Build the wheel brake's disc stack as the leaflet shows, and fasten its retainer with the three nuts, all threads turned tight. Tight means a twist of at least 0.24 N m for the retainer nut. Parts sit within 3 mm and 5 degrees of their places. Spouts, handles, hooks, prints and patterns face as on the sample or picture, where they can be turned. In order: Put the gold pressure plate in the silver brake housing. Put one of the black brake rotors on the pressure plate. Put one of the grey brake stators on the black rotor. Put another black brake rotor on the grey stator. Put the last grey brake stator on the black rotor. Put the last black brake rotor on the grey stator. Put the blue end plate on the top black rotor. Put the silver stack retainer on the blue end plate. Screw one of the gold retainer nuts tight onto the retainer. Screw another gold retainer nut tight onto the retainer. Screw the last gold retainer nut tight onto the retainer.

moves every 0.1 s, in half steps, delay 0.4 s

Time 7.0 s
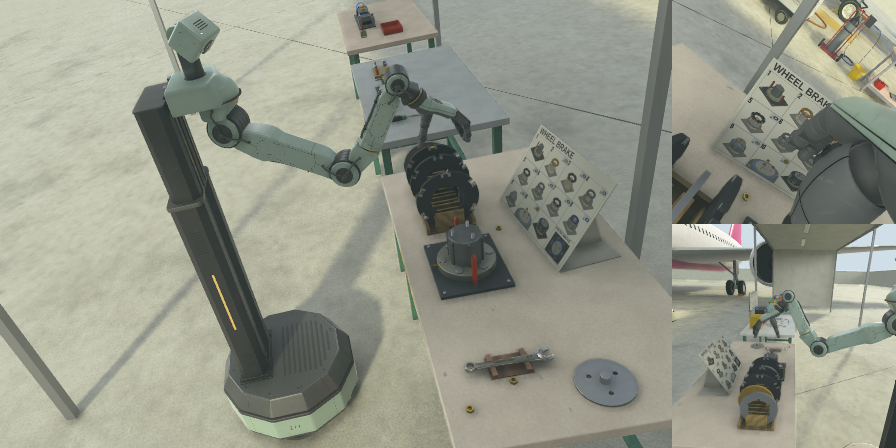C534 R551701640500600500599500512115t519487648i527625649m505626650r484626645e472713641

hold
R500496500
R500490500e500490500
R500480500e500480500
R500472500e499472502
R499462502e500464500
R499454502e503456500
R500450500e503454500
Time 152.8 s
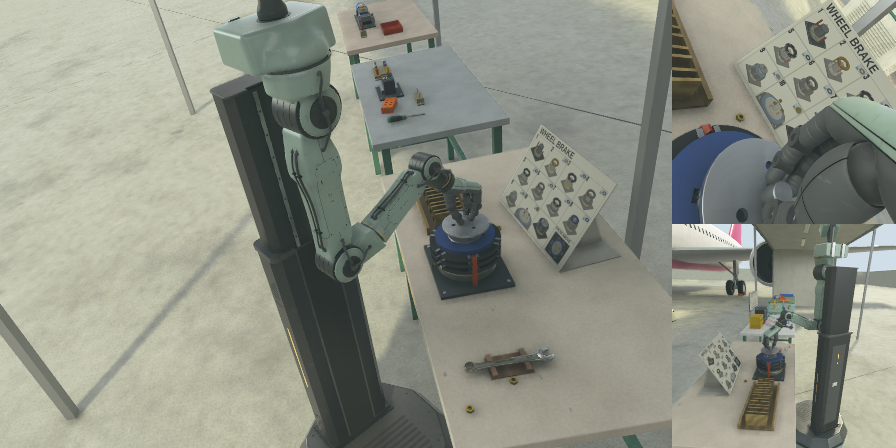C534 R555742588507599489579501561014t520540648i532572650m509573650r487552568e466710519

R497494500
R498496499501498498500
R498498499502496497500
R500500497505498496500
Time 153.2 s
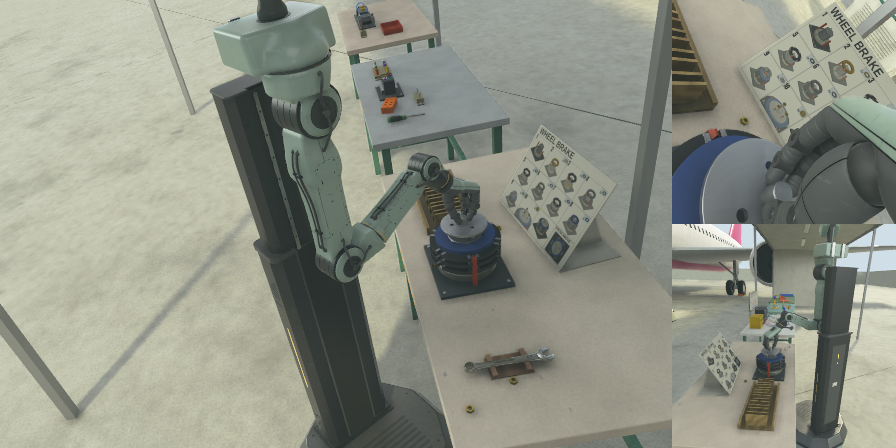C534 R555742589507599490579500561014t520540648i532572650m509573650r487552568e466710519

R498502496504498498500
R497502498
R497500500501500498500
R499500502
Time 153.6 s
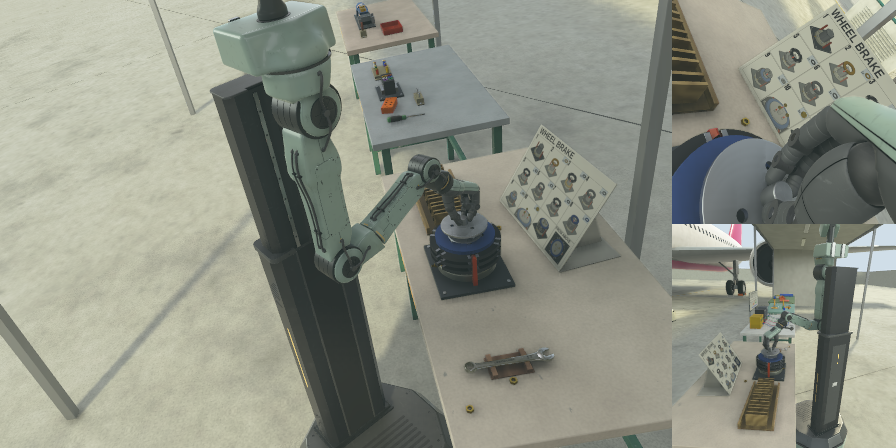C534 R555743589509599492578498562014t520540648i532572650m509573650r487552568e465710518

R500500500
R498502499
R498502499
R497502500
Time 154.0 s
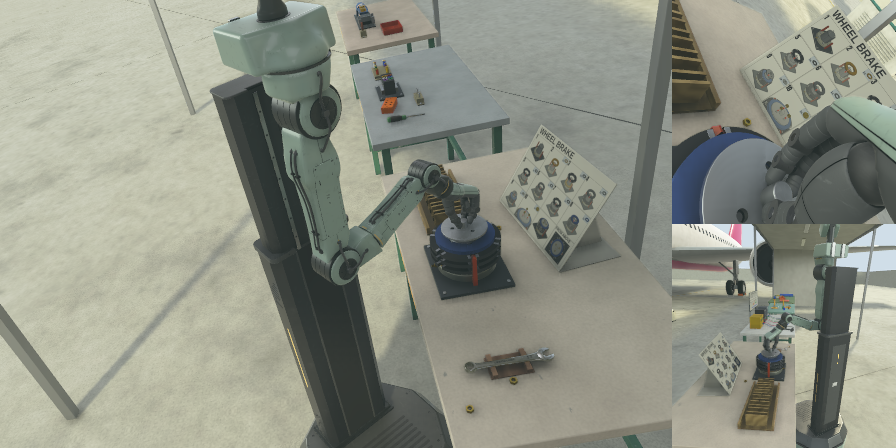C534 R555745588510599493578497563014t520540648i532572650m509573650r487552568e464710517

R497500500
R498500499
R498500499
R498500499
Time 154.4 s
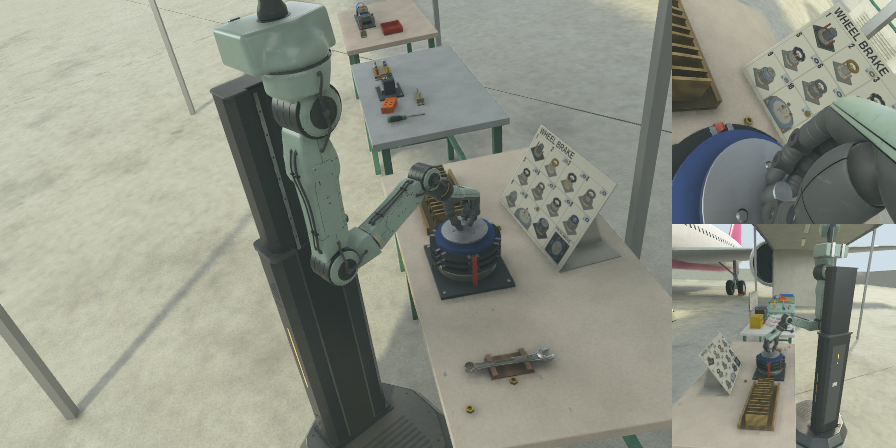C534 R555748588510599493578497562014t520540648i532572650m509573650r487552568e463709517

hold
R498494499
hold
hold
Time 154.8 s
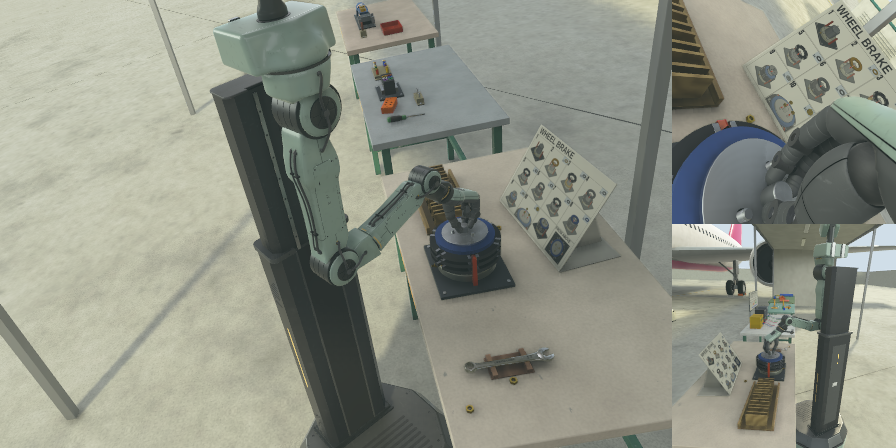C534 R555750588510599493578497562014t520540648i532572650m509573650r487552568e463709516

R498502499t502517495i498491497m499492496
Rt500499500i500499500m500499500
Ri500501500m500501500
Rt500499500
Ri500501500m500501500
Rt500499500m500501500
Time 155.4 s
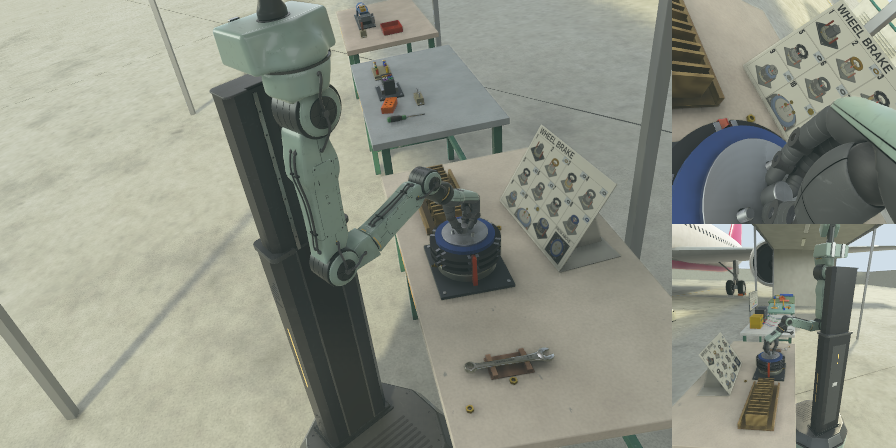C534 R555750588510599493578496562014t520540648i532572650m509573650r487552568e463709516

Rt500496500i500505500m500505500r500500501
Rt499492500i499509499m500508499r500498505
Rt499494500i499509499m500508499r500497508
R502500501i498509500m500503500r500497508
Rr500499506
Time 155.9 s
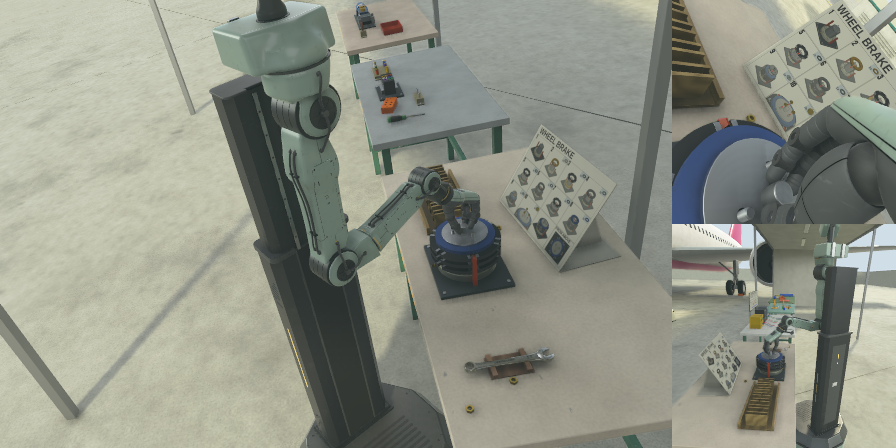C534 R555750588510599493578496562020t520536649i532575651m509576650r487552568e463709516

Ri499508501m499498500r500500504
Rt500501500i500508501
R503498502
R502492501i501508502
